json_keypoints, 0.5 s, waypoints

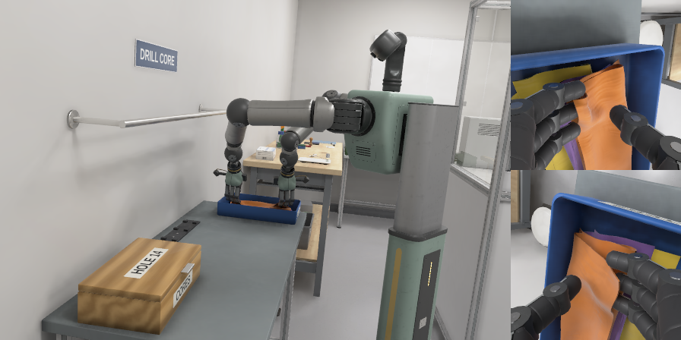R 515 6 70, 33 -33 -88, -74 49 -46, 28, tips 0 -23 145, 23 19 147, 0 23 147, -23 19 146. L 675 154 67, 28 -37 -89, 42 -78 46, 28, tips 0 23 145, 23 -19 147, 0 -23 147, -23 -22 147. Base. Camera -808 1428 534, 72 -67 -17, -67 -74 7
{"right": {"points": [475.8, 46.5, 176.1, 532.9, -5.4, 81.0, 496.9, 18.2, 58.9], "thumb": [0.0, -23.1, 145.1], "index": [23.0, 18.7, 146.5], "middle": [0.0, 22.9, 146.7], "ring": [-23.0, 19.5, 146.5]}, "left": {"points": [641.4, 197.6, 173.9, 685.0, 134.9, 78.3, 664.6, 172.5, 56.4], "thumb": [0.0, 22.5, 145.3], "index": [23.0, -18.8, 146.8], "middle": [0.0, -23.2, 146.7], "ring": [-23.0, -21.5, 146.8]}, "base": [0.0, 0.0, 0.000]}

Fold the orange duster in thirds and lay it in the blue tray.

{"right": {"points": [472.9, 57.6, 187.1, 526.6, 2.1, 90.8, 485.3, 33.4, 66.7], "thumb": [0.0, -28.2, 145.0], "index": [23.0, 26.2, 146.7], "middle": [0.0, 27.4, 146.6], "ring": [-23.0, 25.5, 146.8]}, "left": {"points": [631.4, 202.1, 184.5, 678.8, 142.8, 87.4, 651.6, 185.8, 64.0], "thumb": [0.0, 27.5, 145.2], "index": [23.0, -26.0, 146.6], "middle": [0.0, -26.0, 146.7], "ring": [-23.0, -25.6, 146.8]}, "base": [0.0, -0.1, 0.000]}
